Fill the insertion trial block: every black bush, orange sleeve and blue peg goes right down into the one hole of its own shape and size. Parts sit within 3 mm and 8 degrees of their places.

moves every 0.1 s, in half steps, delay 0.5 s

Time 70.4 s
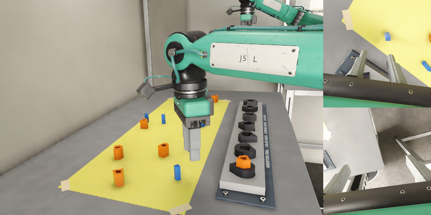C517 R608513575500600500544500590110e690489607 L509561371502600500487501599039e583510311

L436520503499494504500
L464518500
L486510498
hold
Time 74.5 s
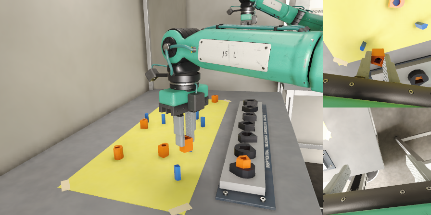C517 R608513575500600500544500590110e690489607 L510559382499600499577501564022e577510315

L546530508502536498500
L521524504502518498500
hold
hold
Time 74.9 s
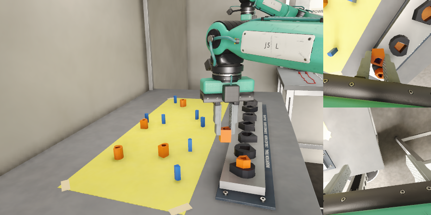C517 R608513575500600500544500590110e690489607 L537557388499600499600501493022e587509309

hold
L502502500
L500508500
L500512500
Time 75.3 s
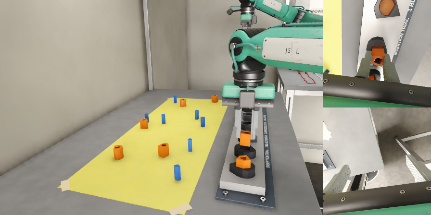C517 R608513575500600500544500590110e690489607 L548561390500600500593500464022e590508307

L502516500
L502518500
L502520500
L502512500
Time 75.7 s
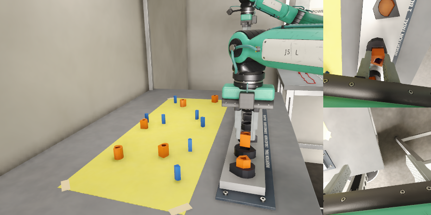C517 R608513575500600500544500590110e690489607 L548562390500600500593500462022e590508307

hold
hold
L502502500500500500510
hold
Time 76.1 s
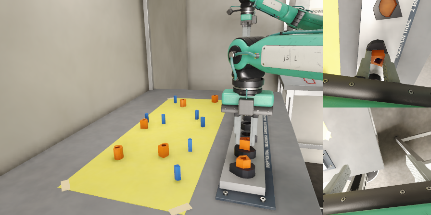C517 R608513575500600500544500590110e690489607 L548565390500600500593500462022e590508307

hold
hold
L500482500
L498458500
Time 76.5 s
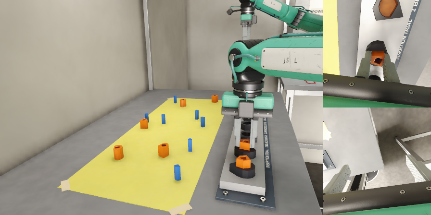C517 R608513575500600500544500590110e690489607 L548567390500600500593500462024e590509307

L476450504500496500500
L443466512500492500500
L408484518500488500508
Re498502500 L386498522500486500500e427508547
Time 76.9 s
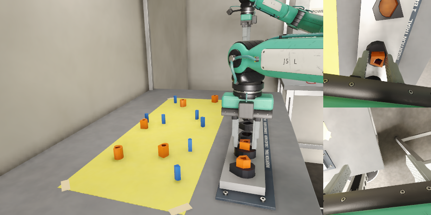C517 R608513575500600500544500590110e690489607 L548567390500600499593499462032e590509307

L378506521500486502500e426506553
L374506522500484502500e423504560
L378508521500484502500
L374506522500486502500
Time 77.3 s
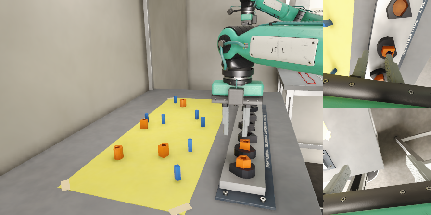C517 R609513575500600500544500590110e690489607 L539559392500600500594500466032e586509309

L376508521498486502500
L374508524498484502500
L380510523498484502500
L382512520500486502500e442502589
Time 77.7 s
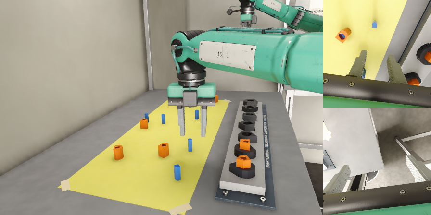C517 R608513575500600500544500590110e690489607 L513561397501600500597499477040e570511320

L401516515501488504500
L429520510499490504500
L461520507
L484510501
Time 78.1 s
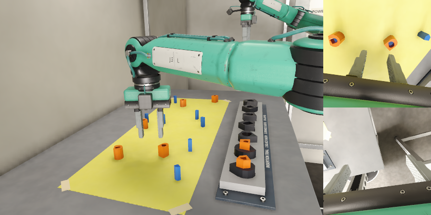C517 R608513575500600500544500590110e690489607 L486563402501600499599499487040e556513336

hold
hold
L502498500
L500506500500498500500
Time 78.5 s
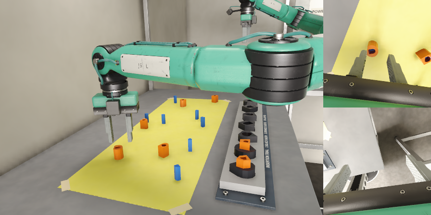C517 R608514575500600500544500590110e690489607 L469566405501600500600499495040e546514352

L500518500500494500500
L500526498500492500500
L502524498
L502518500
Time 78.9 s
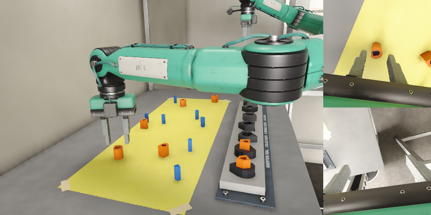C517 R609513575500600500544500590110e690489607 L466567405500600499600500495040e545514354

L502510500
L502502500500500500460
hold
hold
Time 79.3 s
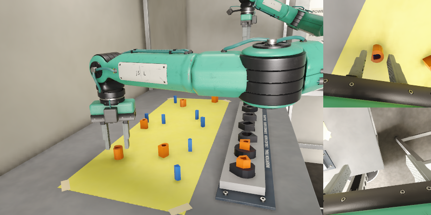C517 R608513575500600500544500590110e690489607 L466572405500600499600500499040e545516354

hold
L508486501500496502500
L518464501500488502500
L545450502500468500500
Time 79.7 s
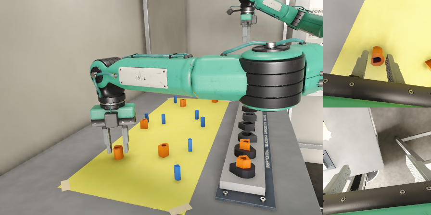C517 R608513575500600500544500590110e690489607 L466574405500600499600500500024e545517354

L580452505502442498500e524480451
L604462504502422500500
L615470507502414498500
L619478508502410498500
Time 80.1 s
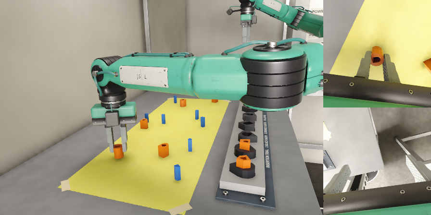C517 R608514575500600500544500590110e690489607 L467572405500600499600500502023e545517354

L617484508501410496500
L619484508502408498500
L619484508500410498500
L621484508502410498500e532488464
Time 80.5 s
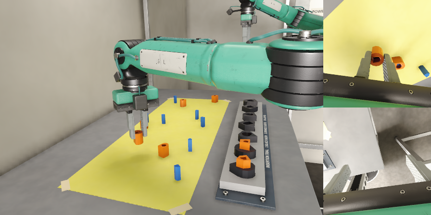C517 R609513575500600500544500590110e690489607 L484563406499600499589501546023e551513343

L619484508501410496500
L619486508502408498500
L617490508502410498500
L617494508502410498500
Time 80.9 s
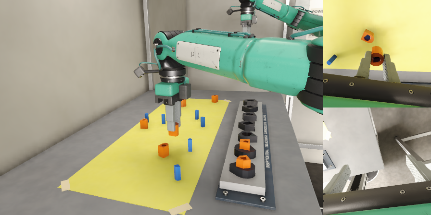C517 R608513575500600500544500590110e690489607 L508560408499600499542501591023e559513331

L611500507499416496500
L590514505499432496500
L560528504500454498500
L531528503502476500500
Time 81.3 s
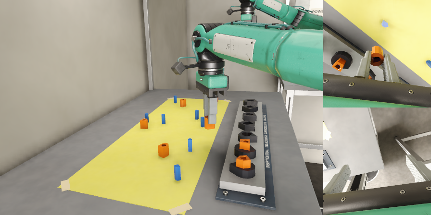C517 R608513575500600500544500590110e690489607 L533557409499600500478500597023e567511324

L514516500
L504502499
hold
hold
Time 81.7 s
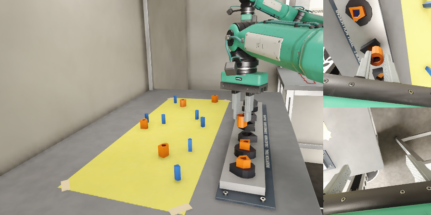C517 R609513575500600500544500590110e690489607 L553558410501600500430501572023e571511320

hold
hold
L500500500
hold
hold
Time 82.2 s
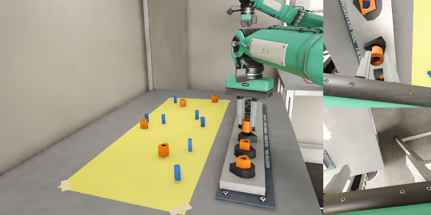C517 R608513575500600500544500590110e690489607 L556561411501600500426500567023e572512319

hold
L504506497498500500500
L504512497
L502514498
L502516498
L502520498
L502522500
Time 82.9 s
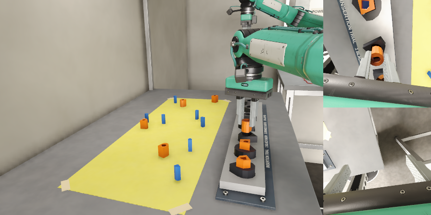C517 R608513575500600500544500590110e690489607 L556561411501600500426500567023e572512319

L502512500
hold
hold
L502504498500500500510
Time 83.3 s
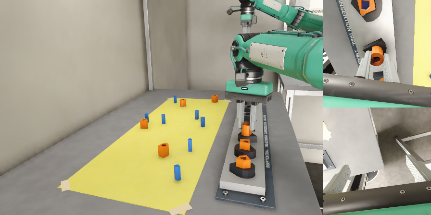C517 R609513575500600500544500590110e690489607 L556564410501600499426501567023e572512319

hold
hold
L502496500
L500480500
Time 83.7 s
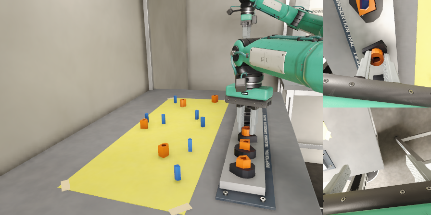C517 R609513575500600500544500590110e690489607 L556567410500600500426501567023e572513319

L496454499
L471446497
L432460491500502500500e486488511
L398484487500504498503e481494518
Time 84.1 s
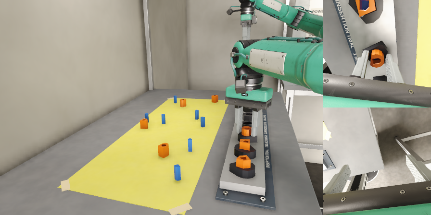C517 R608514575500600500544500590110e690489607 L556568410501600499426501567033e572513319

L378502485500504500500e475502522
L369512484500504500500e470504525
L367516484500506502500
L371516484500506502500
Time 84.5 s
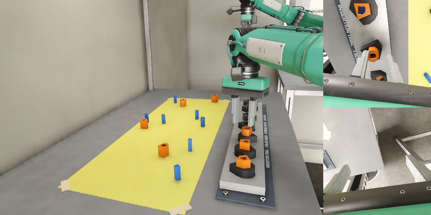C517 R609513575500600500544500590110e690489607 L551560410500600500426500567033e572512319

L375520483500504502500
L392524486500504502500
L423528491
L457524495499502504500
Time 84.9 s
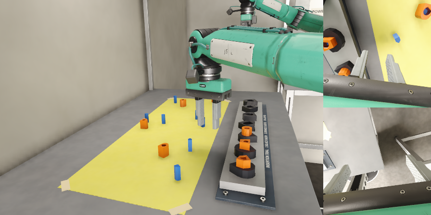C517 R608514575500600500544500590110e690489607 L525560407502600500428502569036e567511323

L485512496
hold
L502498500
hold
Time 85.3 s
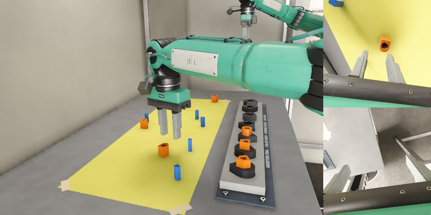C517 R608513575500600500544500590110e690489607 L500565404502600500430501572036e560513331

L502506500
L502518500
L504524499500502500500
L504524499
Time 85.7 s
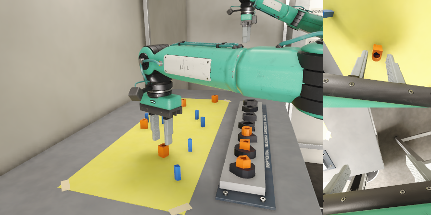C517 R609513575500600500544500590110e690489607 L497568404501600500431501572036e558514333

L502518500
L500510500
L502504500500500500464
hold
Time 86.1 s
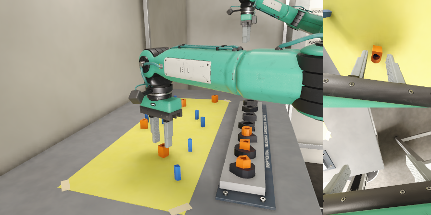C517 R608513575500600500544500590110e690489607 L497569404500600500431501572036e558515333

hold
hold
L506482501500506500500
L513456504500516500500
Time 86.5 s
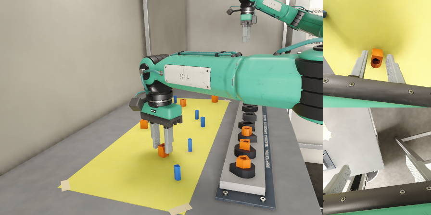C517 R608513575500600500544500590110e690489607 L497574404501600500431501573036e558516333

L526442510500536500500
L545446517500564500500e505482493
L559458522500584500500e507482491
L561470524500590500500
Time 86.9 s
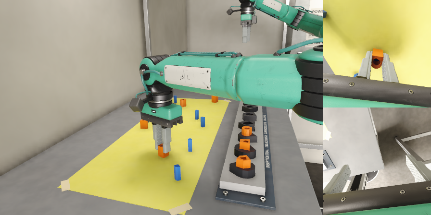C517 R608513575500600500544500590110e690489607 L497574404501600500431501573019e558516333

L561480524500590500500
L561484524500592498500
L563488524500592498500
L563490526500592500500
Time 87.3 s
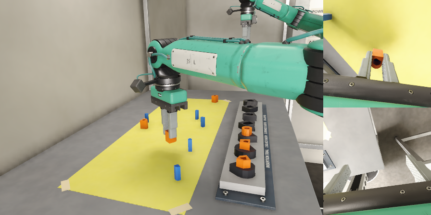C517 R608513575500600500544500590110e690489607 L504563406500600499461501592019e559513332

L563490526500592500500e500494498
L563492524500592500500
L561492524500592498500
L561492524500592498500
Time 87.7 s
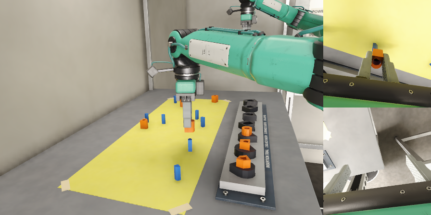C517 R608513575500600500544500590110e690489607 L516559412500600499528501596019e561512330

L563492524500592500500
L563494524500592500500
L563494524500592500500e490494510
L563494524500592500500
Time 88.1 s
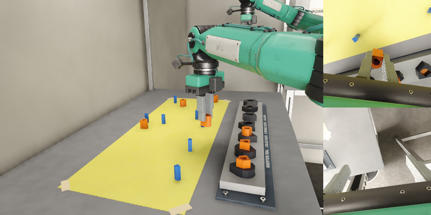C517 R608513575500600500544500590110e690489607 L530558417500600499582501557019e561511329

L563496524500592500500
L563500524500594498500
L561502524500590498500
L559506522500586500500
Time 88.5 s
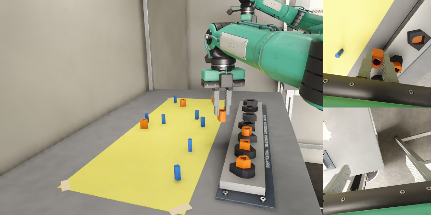C517 R608513575500600500544500590110e690489607 L541556421500600499600500501019e560512331

L550516518500572500500e484502523
L537528512500552500500e489508516
L521526506500530500500
L509514503
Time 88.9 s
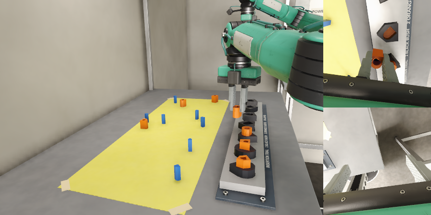C517 R609513575500600500544500590110e690489607 L554556426500600499578500438019e557512334

L502502500502502500500
hold
L502498498500500500500
L500500498500500500500
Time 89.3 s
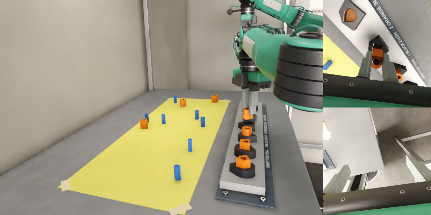C517 R609514575500600500544500590110e690489607 L565561430500600499534499406019e554513338

L500506498502500500500
L500512498
L500516498502500500500
L502518500
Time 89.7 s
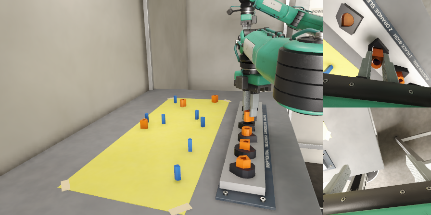C517 R609513575500600500544500590110e690490607 L565562431500600500531500405019e554514338

L502522500
L502518498
L502508498
hold
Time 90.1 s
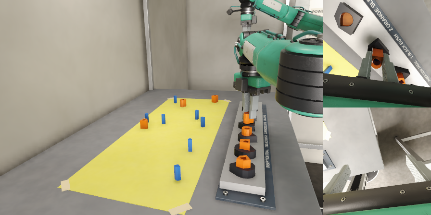C517 R609513575500600500544500590110e690490607 L565563431500600501531500405019e554514338

hold
hold
L502502498500500498510
hold
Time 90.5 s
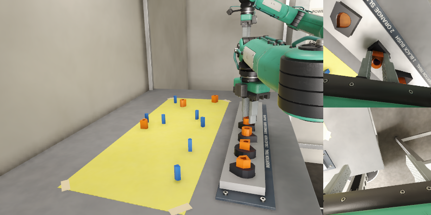C517 R608513575500600500544500590110e690490607 L565567431500600501531501405019e555516337

L502500500500500500500
L502498500
L500482500
L496456501
L471446509500494500500
